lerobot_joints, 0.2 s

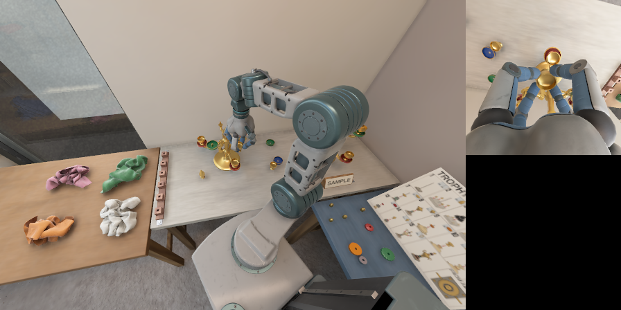R joints 79 -79 -3 113 2 70 -35, 396 -168 1028, -1 -1 -100, 84 55 -1, 32, tips 0 -21 156, 29 0 157, 0 30 157, -22 0 156. Torso joints 582. Base. Head -33 51. Camera 4 121 1549, 53 -34 -77, -54 -84 0
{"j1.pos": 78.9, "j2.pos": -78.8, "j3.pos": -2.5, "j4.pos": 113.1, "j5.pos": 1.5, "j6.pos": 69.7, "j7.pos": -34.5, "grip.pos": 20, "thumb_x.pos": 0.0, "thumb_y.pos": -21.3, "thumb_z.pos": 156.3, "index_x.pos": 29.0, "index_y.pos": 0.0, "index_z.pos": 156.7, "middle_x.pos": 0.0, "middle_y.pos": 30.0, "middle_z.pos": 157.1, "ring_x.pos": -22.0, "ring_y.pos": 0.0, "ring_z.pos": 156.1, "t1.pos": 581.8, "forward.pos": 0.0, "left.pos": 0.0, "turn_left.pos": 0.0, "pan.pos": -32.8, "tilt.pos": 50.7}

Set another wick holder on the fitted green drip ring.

{"j1.pos": 75.9, "j2.pos": -82.8, "j3.pos": 3.9, "j4.pos": 100.9, "j5.pos": 3.1, "j6.pos": 75.0, "j7.pos": -29.1, "grip.pos": 11, "thumb_x.pos": 0.0, "thumb_y.pos": -11.6, "thumb_z.pos": 152.3, "index_x.pos": 12.3, "index_y.pos": 0.0, "index_z.pos": 149.9, "middle_x.pos": 0.0, "middle_y.pos": 11.0, "middle_z.pos": 149.1, "ring_x.pos": -7.4, "ring_y.pos": 0.0, "ring_z.pos": 149.3, "t1.pos": 582.1, "forward.pos": 0.3, "left.pos": 0.0, "turn_left.pos": 0.0, "pan.pos": -32.8, "tilt.pos": 50.7}
